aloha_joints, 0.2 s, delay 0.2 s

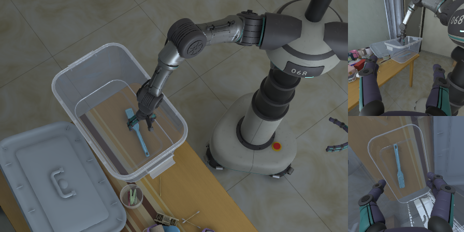R joints 138 42 -27 91 -28 -21 35, 288 -474 193, 14 -19 -97, 49 -84 23, 65, tips 0 -39 96, 8 38 97, -8 38 97. L joints 121 57 29 111 27 -58 -49, 286 105 328, -8 -99 -7, -99 9 -11, 83, tips 0 50 96, 8 -49 97, -8 -49 97. Torso joints 359. Camera 818 -311 1611, -38 -4 -93, -14 99 2
[2.106, 0.993, 0.508, 1.933, 0.478, -1.004, -0.850, 1.00, 0.000, 0.050, 0.096, 0.008, -0.049, 0.097, -0.008, -0.049, 0.097, 2.413, 0.742, -0.463, 1.594, -0.487, -0.367, 0.617, 0.78, 0.000, -0.039, 0.096, 0.008, 0.038, 0.097, -0.008, 0.038, 0.097, 0.359]

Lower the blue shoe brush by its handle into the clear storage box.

[2.107, 0.993, 0.508, 1.933, 0.479, -1.003, -0.850, 1.00, 0.000, 0.050, 0.096, 0.008, -0.049, 0.097, -0.008, -0.049, 0.097, 2.631, 0.665, -0.544, 1.618, -0.461, -0.535, 0.576, 0.79, 0.000, -0.039, 0.096, 0.008, 0.039, 0.097, -0.008, 0.038, 0.097, 0.359]
